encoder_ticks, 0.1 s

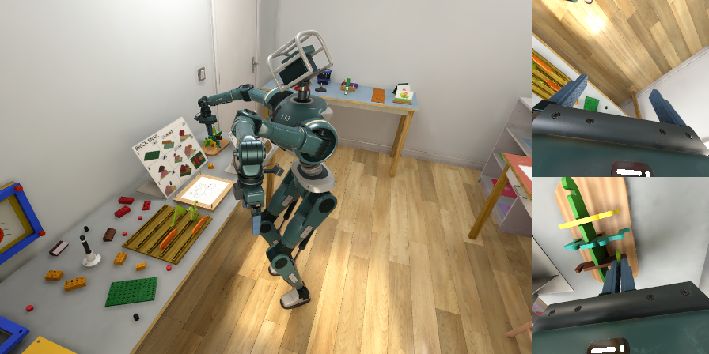R joints 75 75 -95 50 -79 80 -78, 372 -650 79, -11 7 -99, 78 -61 -13, 5. L joints 113 1 85 79 69 98 97, 389 547 363, 0 0 -100, 0 100 0, 110. Torso joints 395. Base. Camera 545 1190 932, -25 -80 -55, -96 28 3
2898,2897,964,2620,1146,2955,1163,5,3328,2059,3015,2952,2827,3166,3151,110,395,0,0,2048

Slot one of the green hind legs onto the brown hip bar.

2875,2885,961,2597,1166,2937,1147,0,3328,2054,3013,2953,2826,3167,3154,110,395,0,0,2048
